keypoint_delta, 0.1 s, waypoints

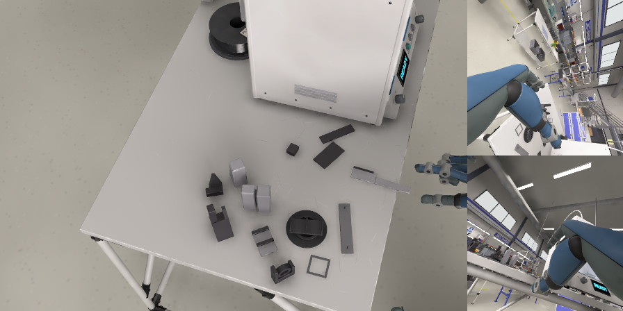R 419 1332 707, -92 31 24, -27 -95 18, 78, tips 27 3 198, 27 144 200, 10 70 119, -18 65 106. L 138 1063 240, -30 -3 95, 88 -40 26, 154, tips 26 17 196, 37 -167 198, 7 -168 200, -22 -169 194. Camera 2386, -7 85 53, 100 9 0

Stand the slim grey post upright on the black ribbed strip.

R478451516510508478504546497t500510500i500488500m500500499r500500500 L500500501500500500500500500
